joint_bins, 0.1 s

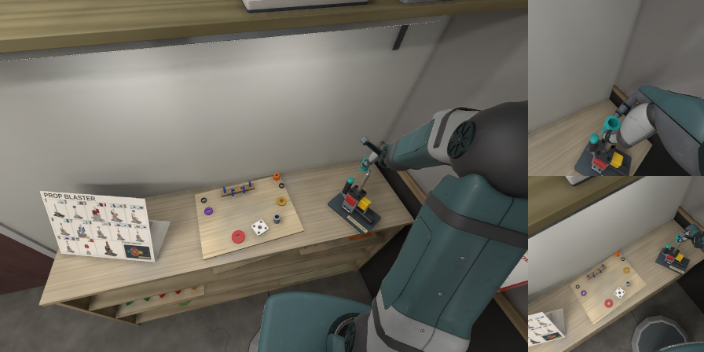R joints 10 24 118 -4 37, 621 -70 322, 25 32 -91, 78 -63 -1, 12, tips 15 28 124, 15 66 125, 7 44 63. Torso joints 781. Base. Head 11 51. Camera 14 187 927, 61 12 -78, 19 -98 0

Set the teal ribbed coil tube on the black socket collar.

130 129 127 128 129 0 128 128 128 128 128 128 128 128 128 128 128 128 128 128 128
